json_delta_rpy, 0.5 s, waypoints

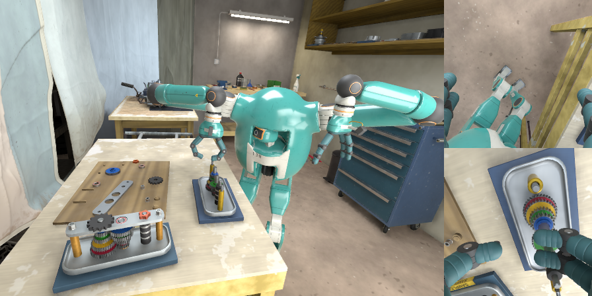R 418 -197 146, 13 -5 -99, -27 96 -8, 30, tips 0 -24 130, 12 23 131, -12 23 130. L 358 231 217, 0 0 -100, 69 -73 0, 126, tips 0 75 145, 12 -74 147, -12 -74 147. Base. Camera 1170 75 503, -90 -26 -36, -30 95 7

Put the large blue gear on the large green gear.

{"right": {"position": {"x": 13.8, "y": -192.3, "z": -46.4}, "rotation": {"roll": 1.3, "pitch": 3.1, "yaw": 4.5}, "thumb": {"thumb_x": 0.0, "thumb_y": -0.6, "thumb_z": -0.1}, "index": {"index_x": 0.0, "index_y": -0.7, "index_z": -0.1}, "middle": {"middle_x": 0.0, "middle_y": 0.1, "middle_z": -0.1}}, "left": {"position": {"x": -0.1, "y": -0.2, "z": 0.6}}}
